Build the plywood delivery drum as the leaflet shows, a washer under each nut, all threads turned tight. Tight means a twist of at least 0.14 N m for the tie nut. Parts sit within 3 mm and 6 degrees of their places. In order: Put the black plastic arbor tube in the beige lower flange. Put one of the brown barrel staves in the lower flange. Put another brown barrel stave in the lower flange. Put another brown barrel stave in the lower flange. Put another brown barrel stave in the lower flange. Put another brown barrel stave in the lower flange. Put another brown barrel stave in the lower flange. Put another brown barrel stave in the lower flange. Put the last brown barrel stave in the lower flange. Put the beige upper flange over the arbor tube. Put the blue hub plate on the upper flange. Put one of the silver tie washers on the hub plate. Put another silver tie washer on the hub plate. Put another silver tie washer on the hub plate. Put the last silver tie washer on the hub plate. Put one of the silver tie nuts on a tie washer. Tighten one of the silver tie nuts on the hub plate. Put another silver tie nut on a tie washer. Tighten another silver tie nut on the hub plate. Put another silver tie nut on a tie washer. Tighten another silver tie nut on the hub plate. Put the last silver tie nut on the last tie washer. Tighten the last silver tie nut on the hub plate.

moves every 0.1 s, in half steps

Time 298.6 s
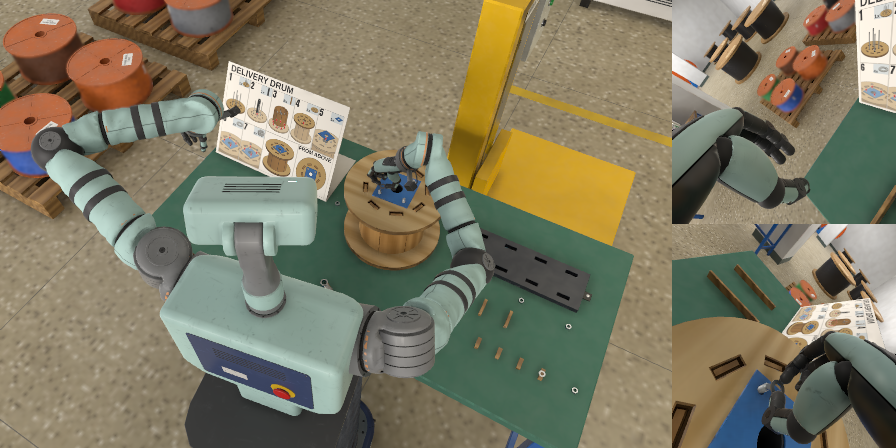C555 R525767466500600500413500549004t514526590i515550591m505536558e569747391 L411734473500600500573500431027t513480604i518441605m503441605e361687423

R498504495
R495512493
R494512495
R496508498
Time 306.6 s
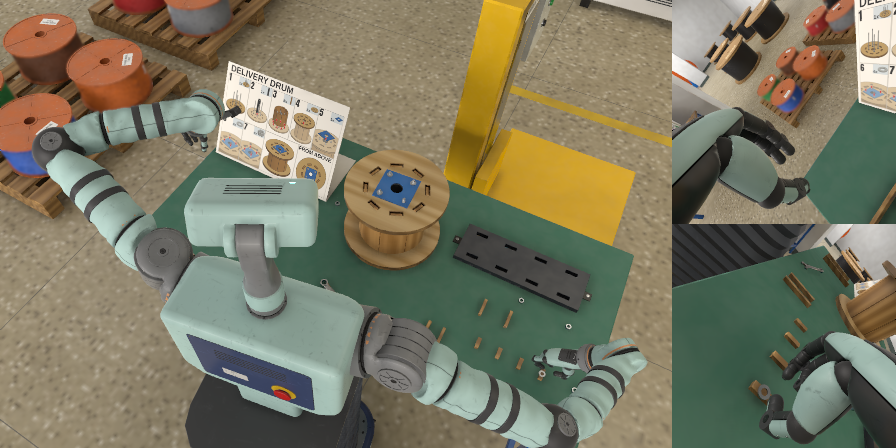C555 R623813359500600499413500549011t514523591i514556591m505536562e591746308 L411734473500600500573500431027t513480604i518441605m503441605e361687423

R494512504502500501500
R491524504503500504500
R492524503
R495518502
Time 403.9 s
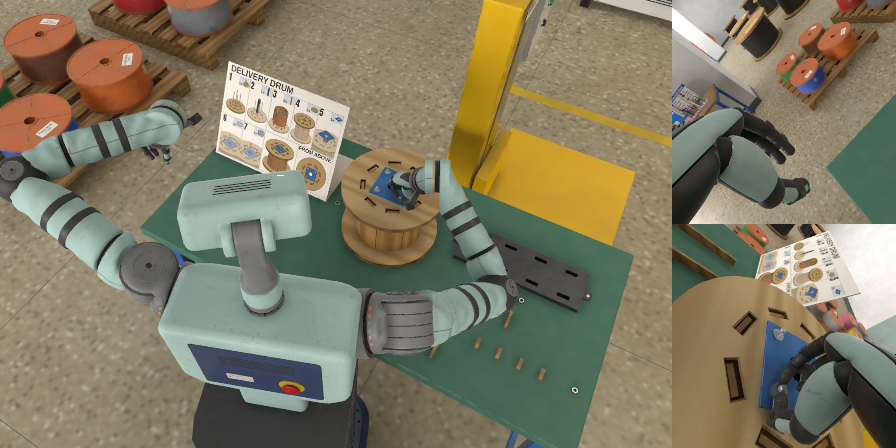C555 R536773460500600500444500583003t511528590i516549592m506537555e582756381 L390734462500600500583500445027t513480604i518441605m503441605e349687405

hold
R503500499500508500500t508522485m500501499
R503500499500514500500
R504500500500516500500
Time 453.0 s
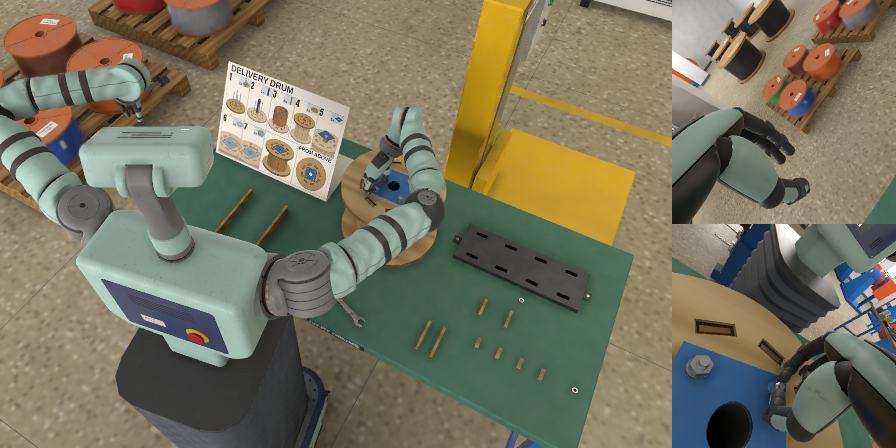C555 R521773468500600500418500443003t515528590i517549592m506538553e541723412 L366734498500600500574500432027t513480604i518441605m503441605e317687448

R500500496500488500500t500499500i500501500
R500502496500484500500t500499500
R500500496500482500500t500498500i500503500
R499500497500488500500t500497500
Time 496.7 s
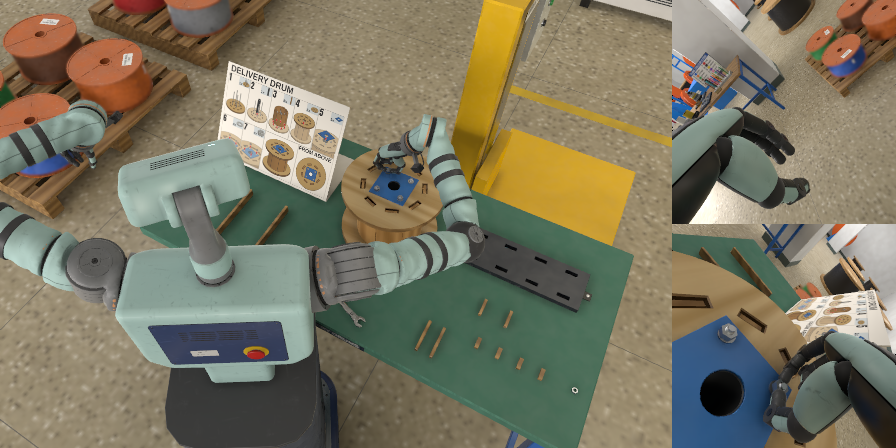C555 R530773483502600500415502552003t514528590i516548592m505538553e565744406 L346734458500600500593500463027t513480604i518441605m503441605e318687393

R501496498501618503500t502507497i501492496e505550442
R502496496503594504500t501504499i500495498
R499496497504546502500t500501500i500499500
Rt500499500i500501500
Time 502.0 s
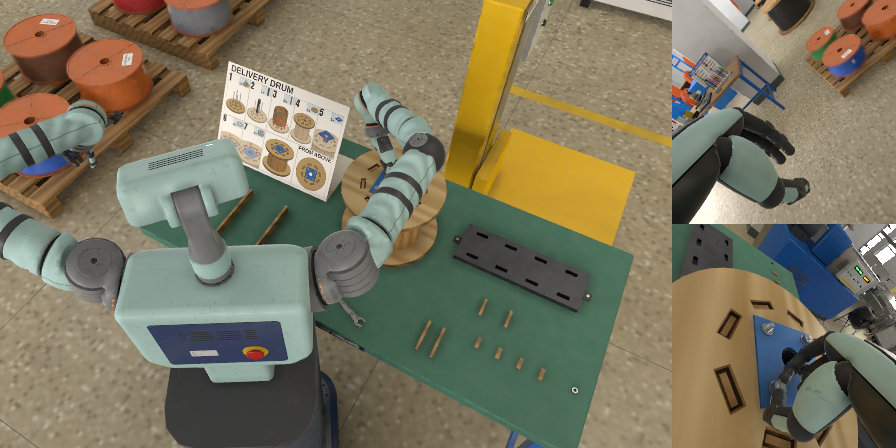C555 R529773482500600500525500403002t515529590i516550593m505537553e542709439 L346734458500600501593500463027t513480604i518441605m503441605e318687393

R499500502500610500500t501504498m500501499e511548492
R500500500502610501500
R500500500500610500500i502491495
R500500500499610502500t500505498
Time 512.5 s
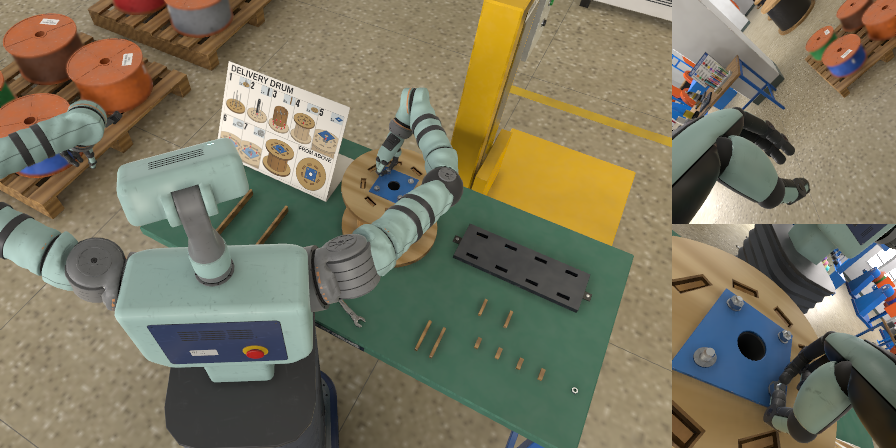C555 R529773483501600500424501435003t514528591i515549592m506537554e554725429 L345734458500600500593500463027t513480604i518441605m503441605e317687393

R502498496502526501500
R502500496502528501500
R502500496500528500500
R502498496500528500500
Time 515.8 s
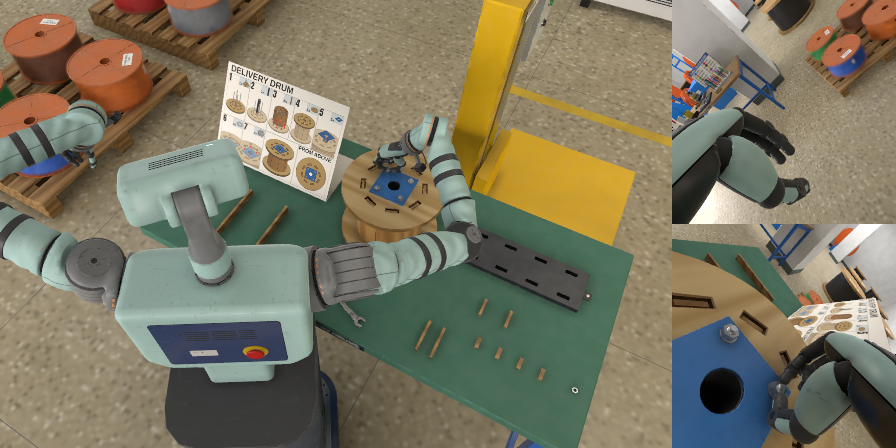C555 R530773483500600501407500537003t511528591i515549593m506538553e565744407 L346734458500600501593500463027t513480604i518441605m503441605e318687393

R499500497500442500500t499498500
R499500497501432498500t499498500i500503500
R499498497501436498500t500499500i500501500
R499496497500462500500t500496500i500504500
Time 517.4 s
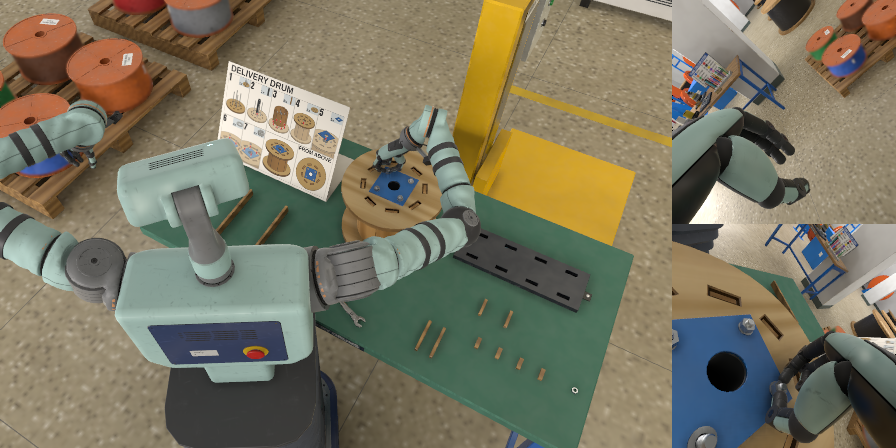C555 R529773483500600501401500510002t512528591i516549593m506537557e564739413 L346734458500600501593500463027t513480604i518441605m503441605e318687393

R501498498500520500500t505521486
R501498498500522500500t506522485i505477481m500500498
R501498498500522500500m500501498
R501498498500520500500
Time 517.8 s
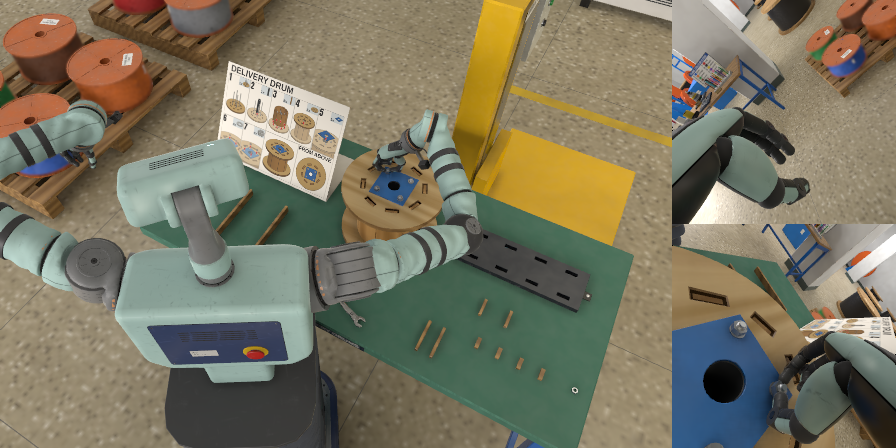C555 R529773483500600500403500526003t511528591i515549593m506537554e565741409 L346734458500600500593500463027t513480604i518441605m503441605e318687393

R501498498500520500500
hold
hold
hold
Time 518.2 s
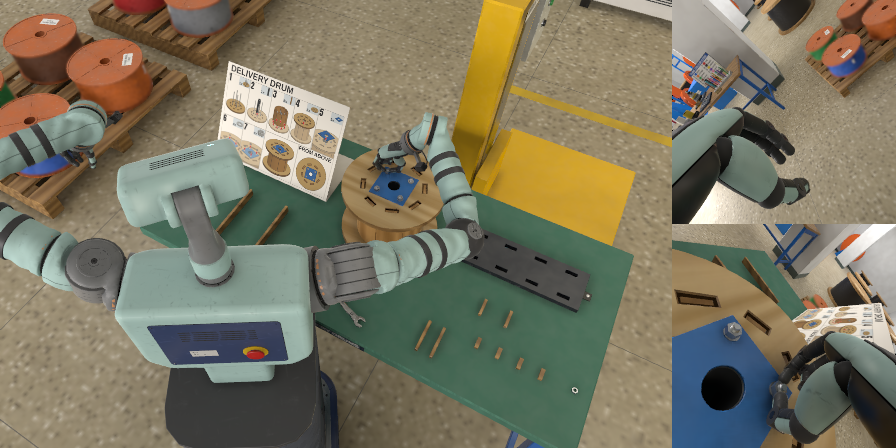C555 R529773483501600500406500534003t511528591i516549593m506538553e565742408 L346734458500600501593500463027t513480604i518441605m503441605e318687393

hold
Rt505517490i504482487
Rt502506497i501493496
Rt500499500i500501500
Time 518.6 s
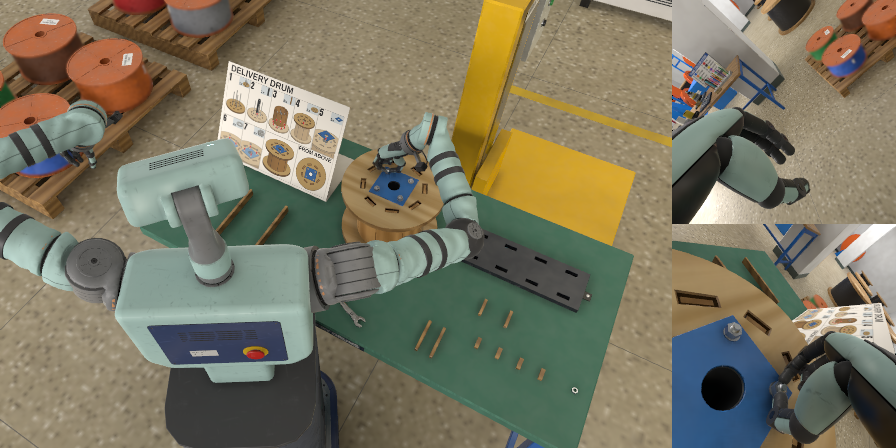C555 R529773483501600500406500534003t511528591i515549593m506538553e565742408 L346734458500600501593500463027t513480604i518441605m503441605e318687393

Rt500498500
Rt500498500i500502500
Rt500497500i500503500
Rt500495500i499507500m500500501
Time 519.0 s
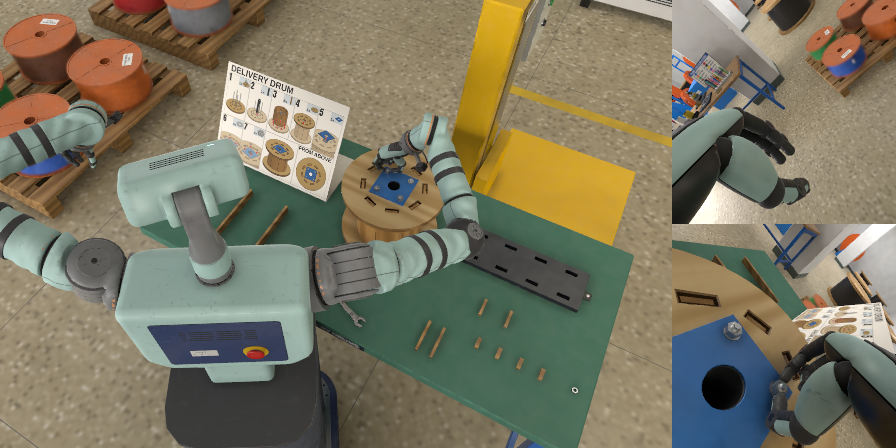C555 R530773483501600500406500534006t511526591i515551593m506538553e565742408 L346734458500600501593500463027t513480604i518441605m503441605e318687393

Rt502496500i499506499m500499505
Rt502498500i499503499m500500505
Rt503500500m500500505
Rm500500505
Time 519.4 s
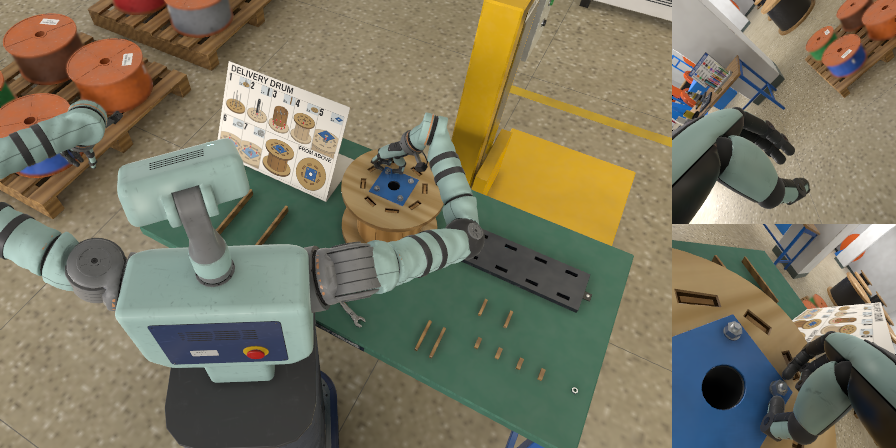C555 R530773483501600500406500534012t513522591i514556592m506537558e565742408 L346734458500600501593500463027t513480604i518441605m503441605e318687393

hold
hold
hold
R502494496
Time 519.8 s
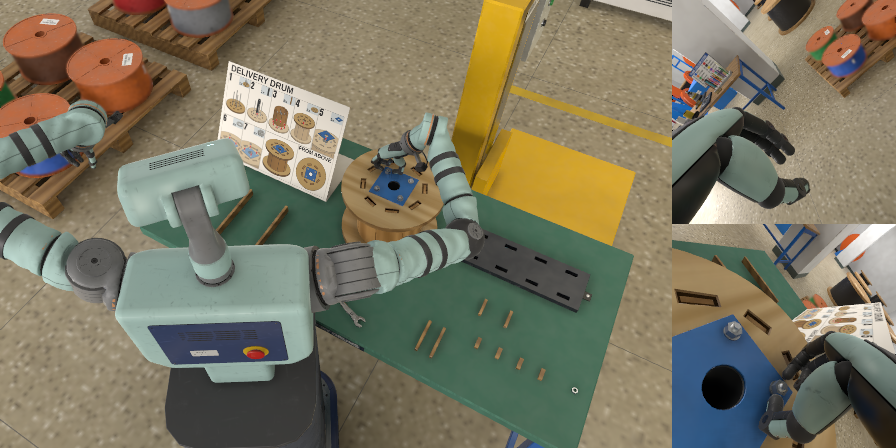C555 R530773483501600500406500534012t514523591i514556592m506537562e565742408 L346734458500600501593500463027t513480604i518441605m503441605e318687393

R504478493e501498498
R507464486m500500501
R517466475500490500500
R529474461500478500500
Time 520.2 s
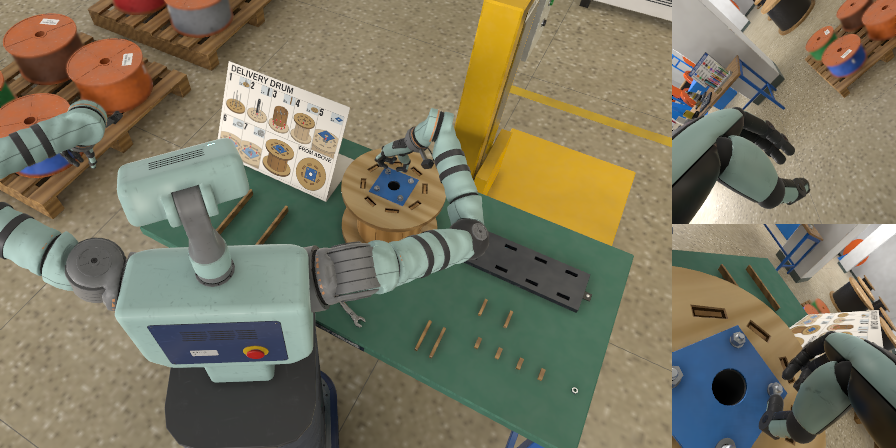C555 R533767479501600501404500529012t514523591i514556592m506537562e567740406 L346734458500600500593500463027t513480604i518441605m503441605e318687393

R544478444499468502500
R556482430499462502500
R567484418498456499500
R573484410498452499500
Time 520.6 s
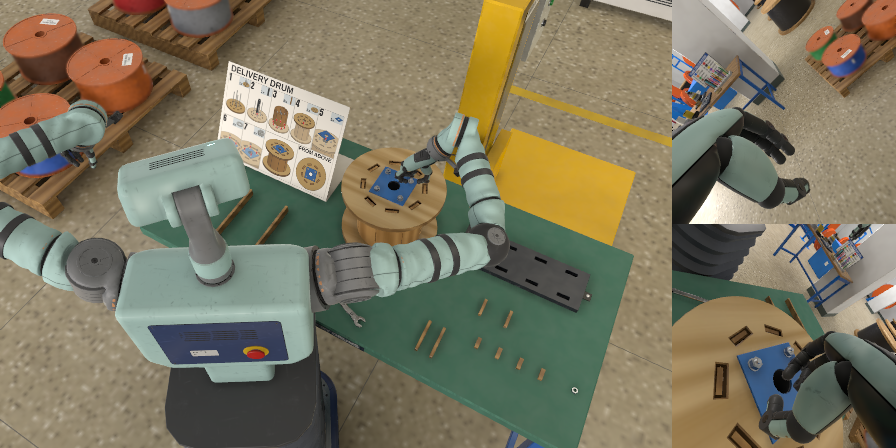C555 R546764463500600501400500499012t514523591i514556592m506537563e574731396 L346734458500600500593500463027t513480604i518441605m503441605e318687393

R576490404498450499500
R576498404498450499500e518440448
R575510406498450499500e513442453
R573522407498448499500
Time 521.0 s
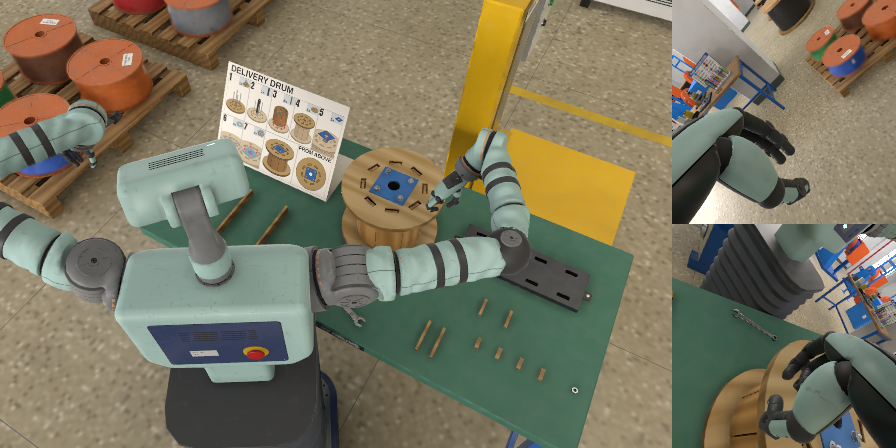C555 R563765443500600502408501462012t514523591i514556592m506537563e578717384 L346734458500600500593500463027t513480604i518441605m503441605e318686393

R573532407496448498500
R572536409496450498500
R572538409498450499500
R573538407498450499500
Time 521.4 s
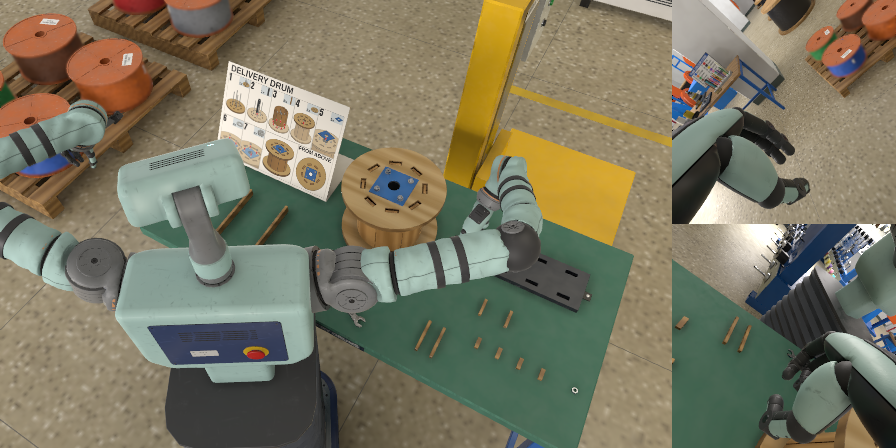C555 R579774423499600501428500430012t514523591i514556592m506537563e577703378 L346734458500600500593500463027t513480604i518441605m503441605e318687393

R573538407499450497500
R572538409499450497500
R572536409499450497500
R573536410499450497500
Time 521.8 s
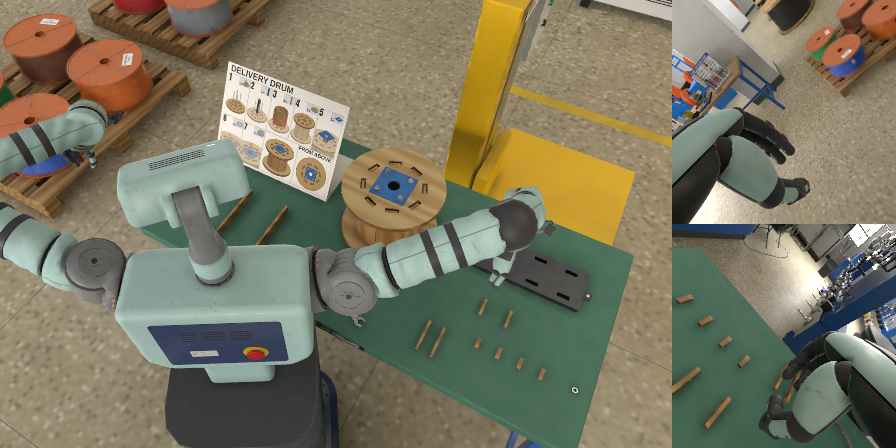C555 R593782406499600501455501411012t514523591i514556592m506537563e573691381 L346734458500600500593500463027t513480604i518441605m503441605e318687393

R573538410499450497500
R572538409499450497500
R573538407499448497500
R573538407501448498500
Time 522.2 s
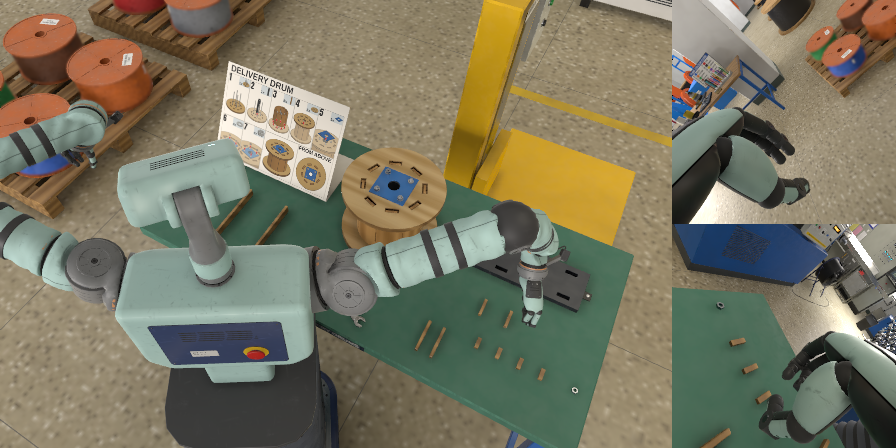C555 R611792384499600501496501400012t514523591i514556592m506537563e573691381 L346734458500600501593500463027t513480604i518441605m503441605e318687393

R572538409501450498500
R573538410499450497500
R572538409499450497500
R570538412499452497500
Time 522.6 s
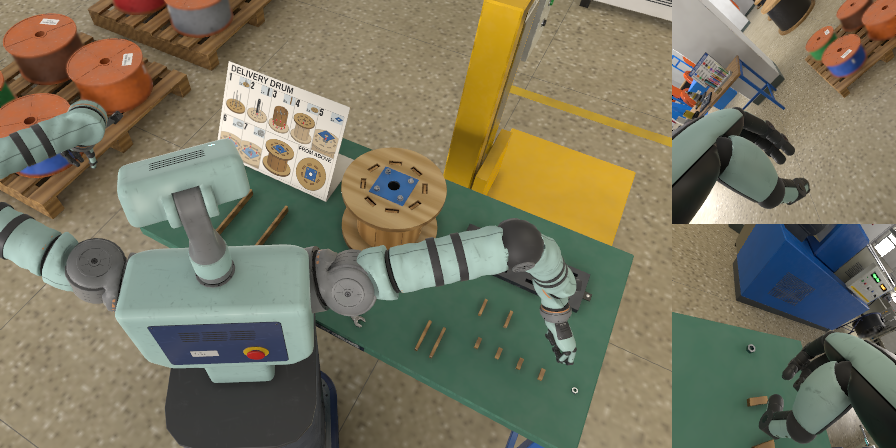C555 R626802365499600500533500406012t514523591i514556592m506537563e576697375 L346734458500600500593500463027t513480604i518441605m503441605e318687393

R561534421501458498500
R550528433502464496500
R535526453500472496500
R522526471499480497500
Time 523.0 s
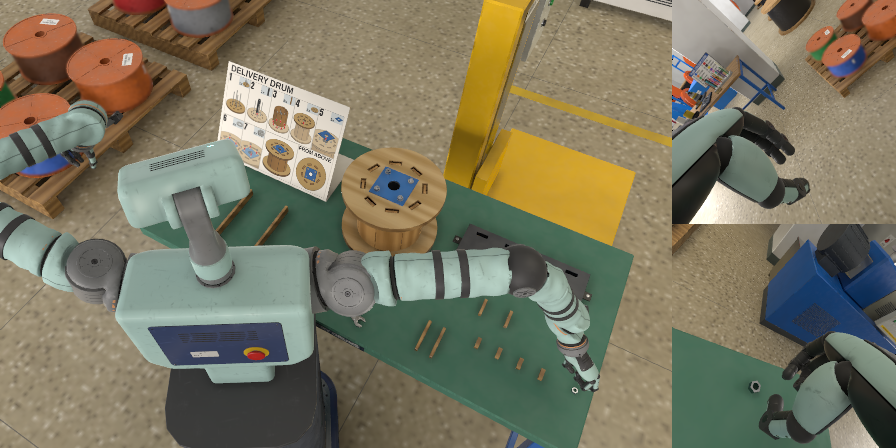C555 R636809353499600500555500416012t514523591i514556592m506537563e578705367 L346734458500600501593500463027t513480604i518441605m503441605e318687393

R512530481501490498500
R507532490
R503518495
hold
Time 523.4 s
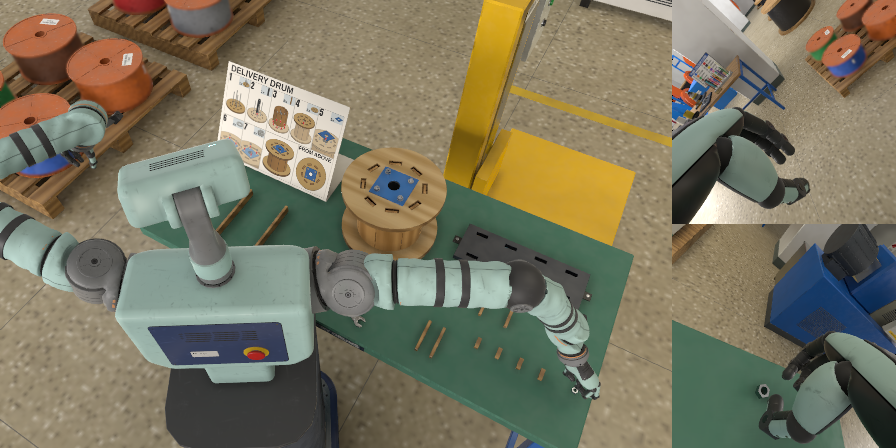C555 R638814351500600501557501418012t514523591i514556592m506537563e579712363 L346734458500600501593500463027t513480604i518441605m503441605e318687393

hold
R498496499
R498498499500502500500
R501506498498512499500
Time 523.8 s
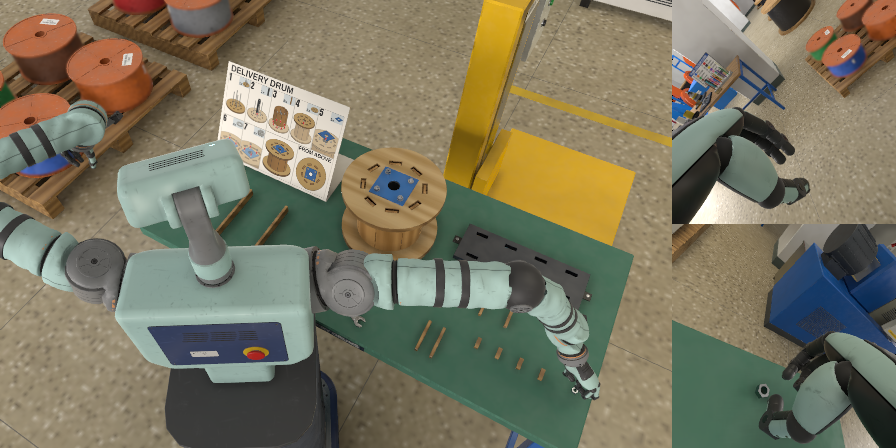C555 R638815350500600500555500417012t514523591i514556592m506537563e579713363 L346734458500600501593500463027t513480604i518441605m503441605e318687393

R504514497496522498500
R504518497498526499500
R501518498499524497500
R499514497499516497500
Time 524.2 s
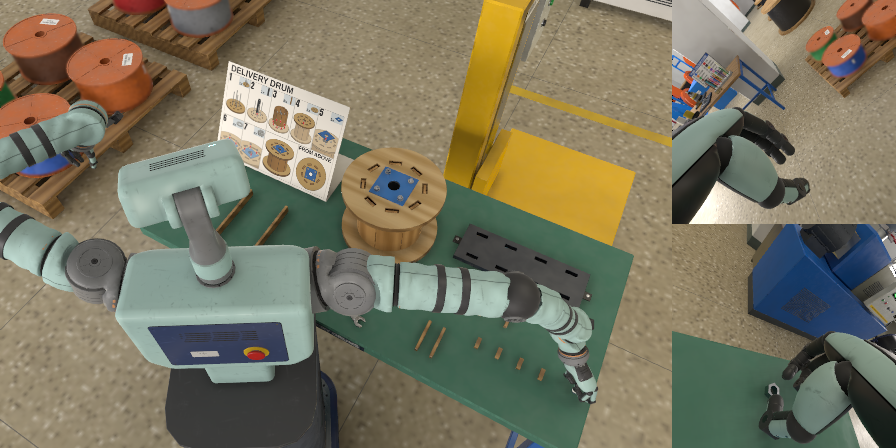C555 R639819350501600499541499409012t514523591i514556592m506537563e579721362 L346734458500600501593500463027t513480604i518441605m503441605e318687393

R499512497498508499500
R498512499
R497512501
hold
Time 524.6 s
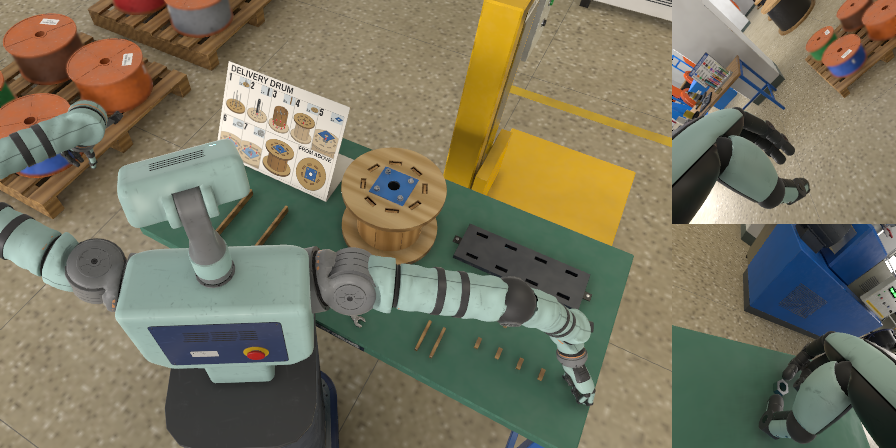C555 R639822350501600498537498407011t514523591i514556592m506537563e578726362 L346734458500600501593500463027t513480604i518441605m503441605e318687393

hold
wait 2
Rt500502500i500497500
Rt501505500i501495500
hold
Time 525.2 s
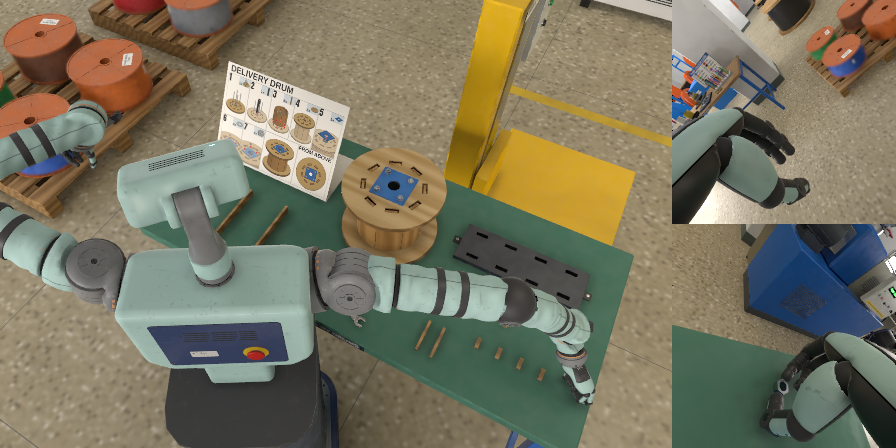C555 R639822350501600498537498407009t514524591i515554592m506537563e578726362 L346734458500600501593500463027t513480604i518441605m503441605e318687393

Rt500503500i500495500
Ri500495500
Ri500497500
Rt500499499i500499499m500500499
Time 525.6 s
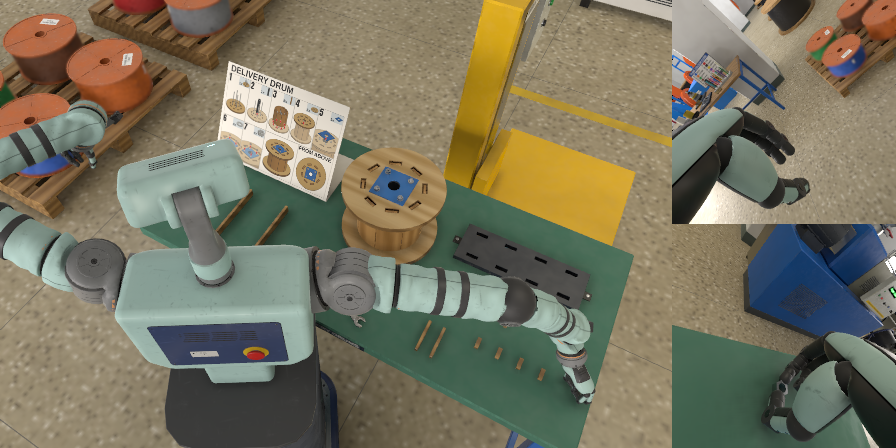C555 R639822350501600498537498407004t515527591i515550592m506537563e578726362 L346734458500600501593500463027t513480604i518441605m503441605e318687393

Rt500502498i500498498m500500497
Rt501504497i501496497
Ri501496498m500500497
Rt501505498i501495498m500500497
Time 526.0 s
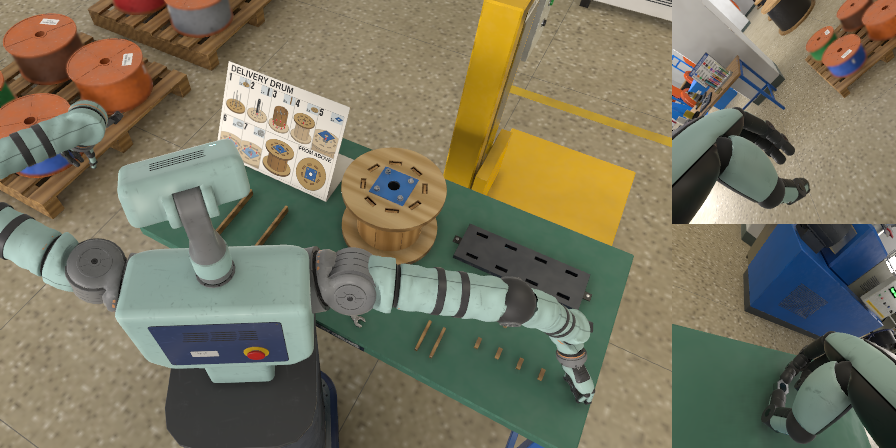C555 R639823350501600498537498407004t515527589i516549591m506537559e578726362 L346734458500600501593500463027t513480604i518441605m503441605e318687393

Rt500505499
Rm500500497
R501494498i501494498
R501490498t501506498m500500498
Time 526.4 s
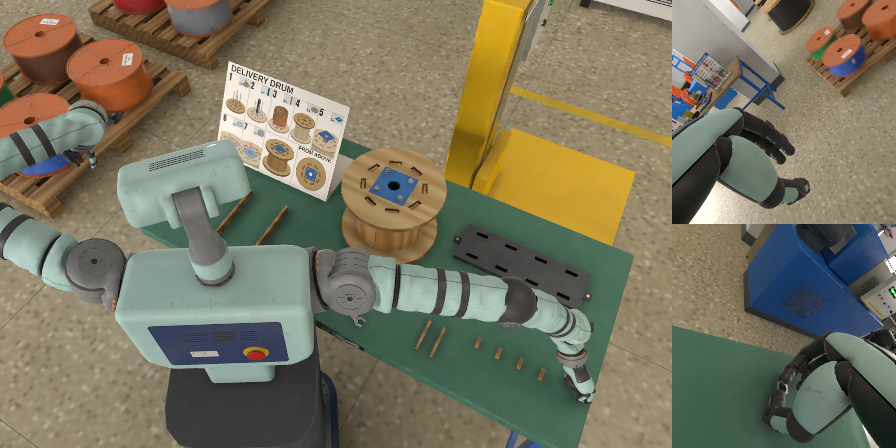C555 R639822350501600498537498407003t515527590i516549591m506537556e578726362 L346734458500600501593500463027t513480604i518441605m503441605e318687393

R498488499m500500498
R497484501
R498480499m500500498
R498478499
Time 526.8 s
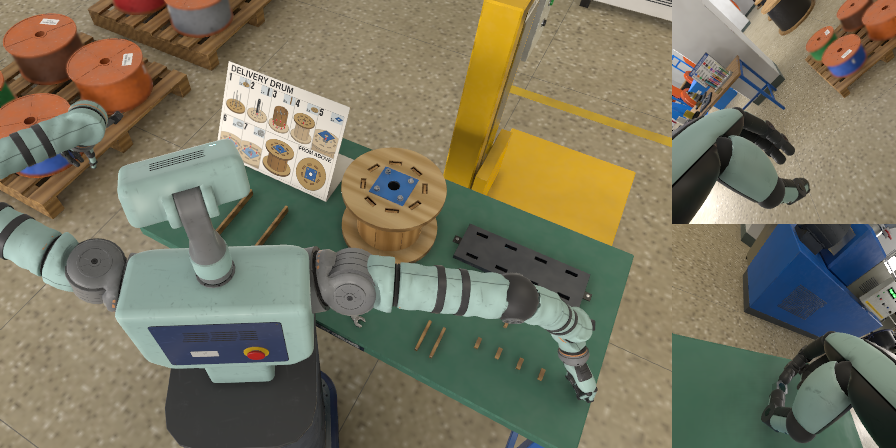C555 R639819350501600498537498407003t515527590i516549591m506537554e579723362 L346734458500600501593500463027t513480604i518441605m503441605e318687393

R498476499
R499474497
R498482499
hold
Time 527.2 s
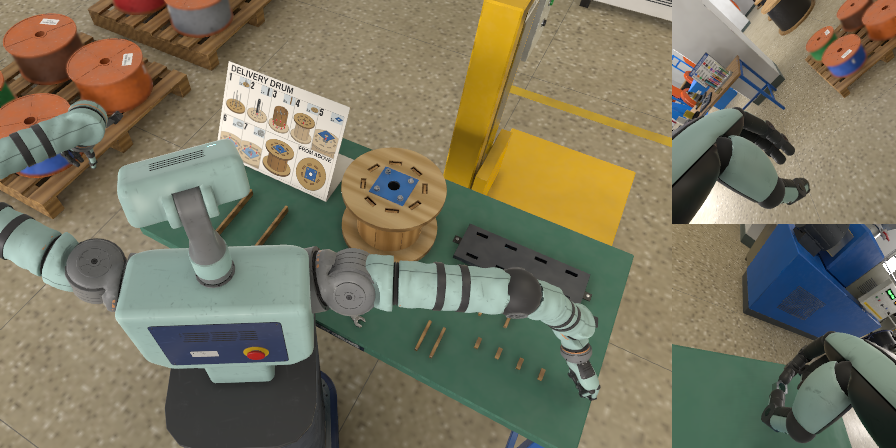C555 R639816350501600498538498407003t515527590i516549591m506537553e579719363 L346734458500600501593500463027t513480604i518441605m503441605e318687393

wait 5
R497496501
hold
hold
hold
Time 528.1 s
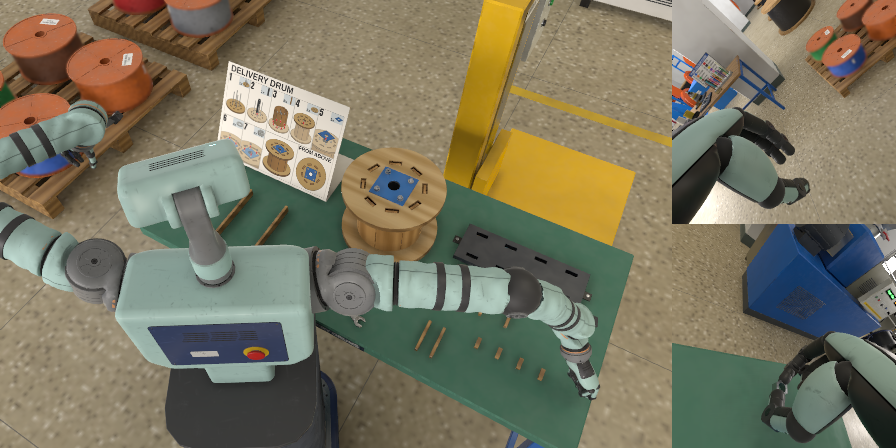C555 R639816350501600498537498407003t515527590i516549592m506537553e579718363 L346734458500600501593500463027t513480604i518441605m503441605e318687393

R492486507502496501500
R484476519505490503500
R470470536504476500500
R456464556501460498500
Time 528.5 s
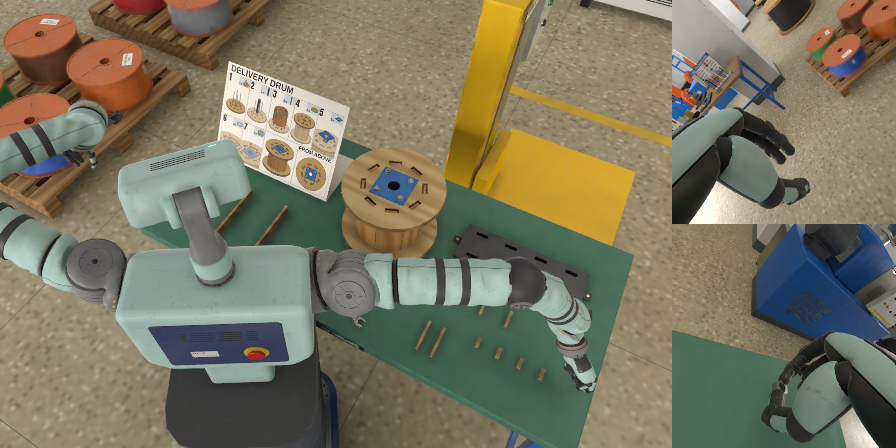C555 R636812355501600500546500411003t515527590i516549592m506537553e579710366 L346734458500600501593500463027t513480604i518441605m503441605e318687393

R442456574500450500500
R432452584499444502500
R428452589499442502500
R428452589501440503500
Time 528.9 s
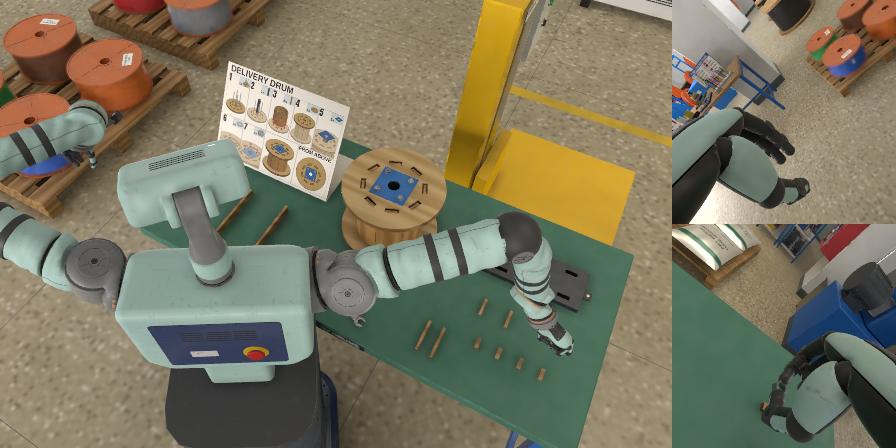C555 R622802373501600500578499438003t515527590i516549591m506537553e574692379 L346734458500600501593500463027t513480604i518441605m503441605e318687393

R428452589501440503500
R428452589501440503500
R430452588502440501500
R432452589502440501500e463450510
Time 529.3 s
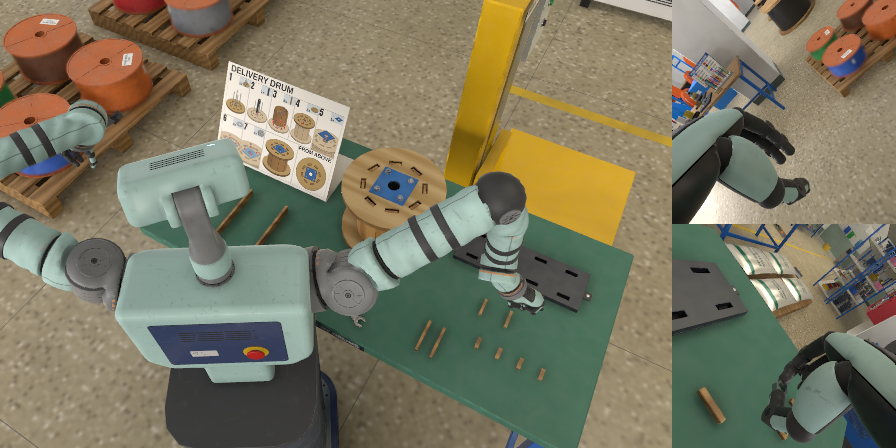C555 R606792393501600500598499479003t515527590i516549591m506537553e565679388 L346734458500600500593500463027t513480604i518441605m503441605e318687393

R431450591502438501500e472454485
R431450591500438500500e480460469
R431450591500438500500e486468461
R432452589502440501500e492476458
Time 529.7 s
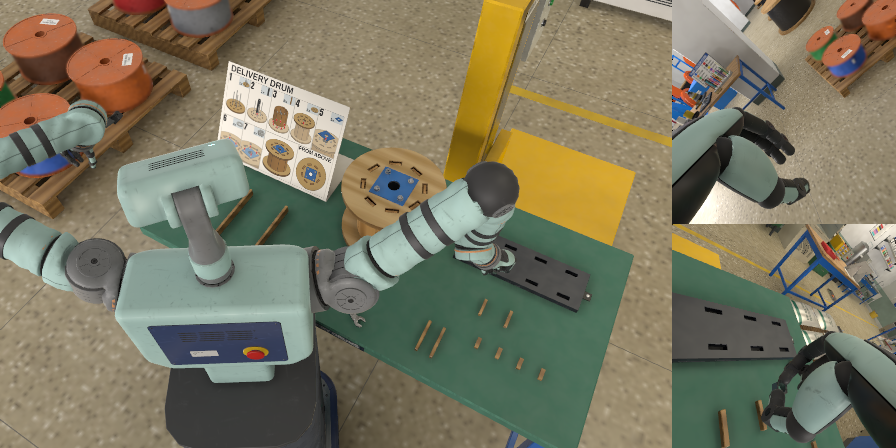C555 R591782413501600499597500526003t515527590i516549591m506537553e560669384 L346734458500600500593500463027t513480604i518441605m503441605e318687393

R433450591502440501500e497484458
R433450591502438501500e502494461
R430454592502438501500e507506468
R431458595502438501500e508510488
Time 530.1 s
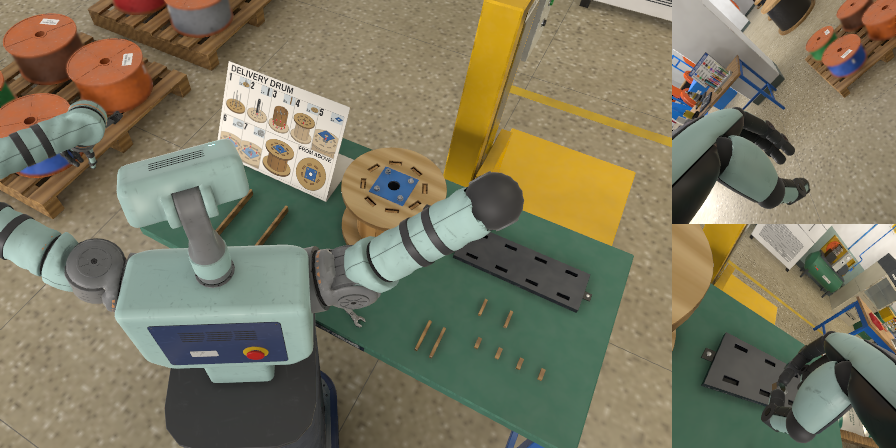C555 R577773430500600499579500562003t515527590i516549592m506537553e560668376 L346734458500600500593500463027t513480604i518441605m503441605e318687393

R430466597502438501500
R427474598502438501500
R427484598502438501500
R428490596504440502500e506524555
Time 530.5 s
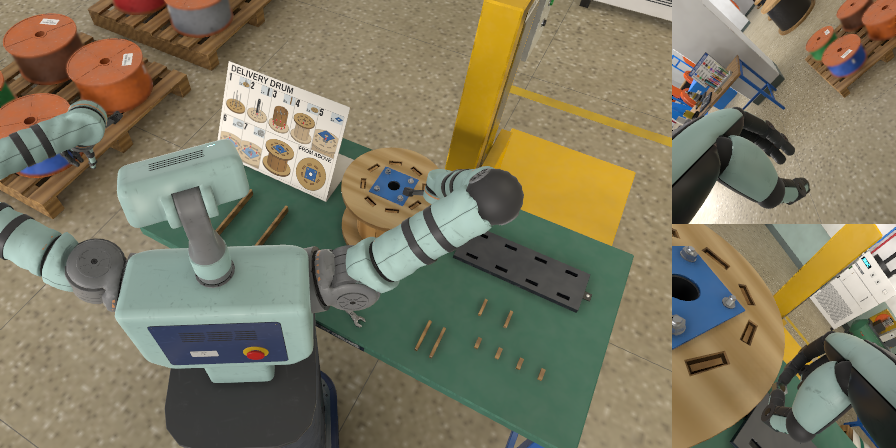C555 R559768454501600499537501593003t515527590i516549592m506537553e562671382 L346734458500600501593500463027t513480604i518441605m503441605e318687393

R437490587504446502500
R446492575504454502500
R456494559504464502500
R469494538504474502500e475498541
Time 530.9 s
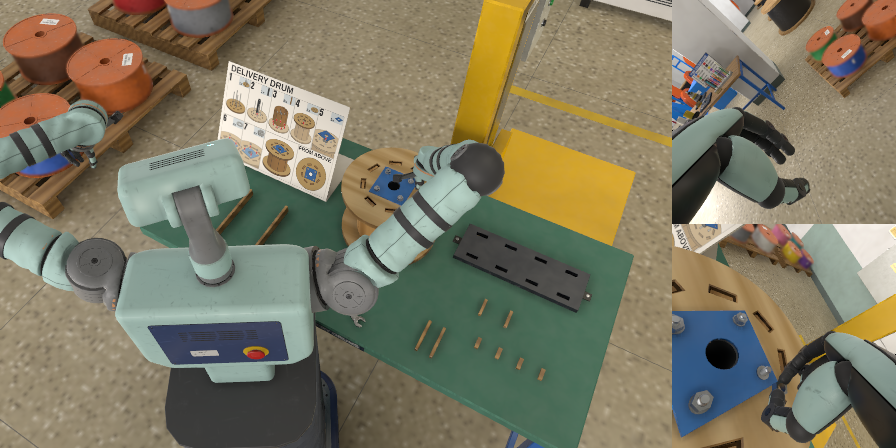C555 R547768471500600499503501600003t515527590i516549592m506537553e555671397 L346734458500600501593500463027t513480604i518441605m503441605e318687393

R485494520e491502518
R497494505502496501500e501504503
Re503504499
R503496499
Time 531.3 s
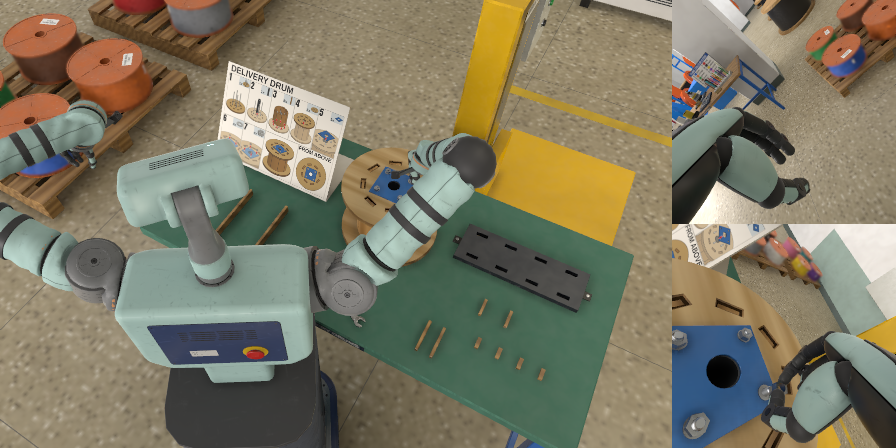C555 R545767473500600500496500600003t515527590i516549592m506537553e554671400 L346735458500600501593500463027t513480604i518441605m503441605e318687393

hold
R498500499
R496508500504500502500
R497514501508500502500
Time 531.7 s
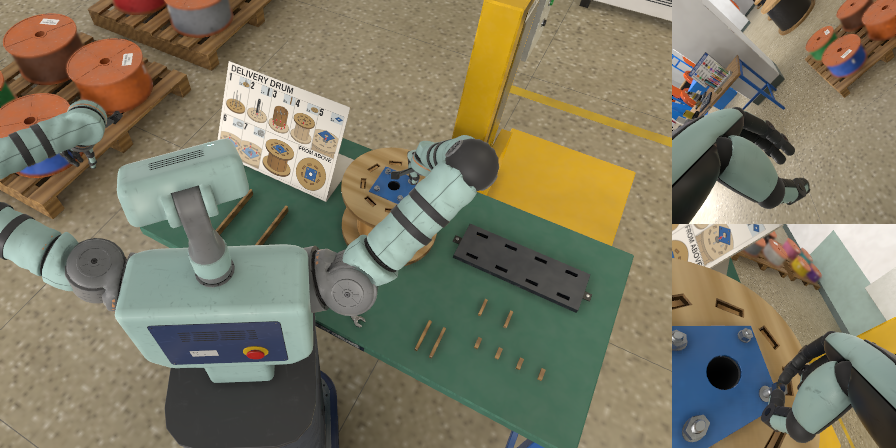C555 R544768474499600501496499600003t515527590i516549592m506537553e557673399 L345735458500600500593500463027t513480604i518441605m503441605e318687393

R504510502508500502500
R506504501
hold
R498498499
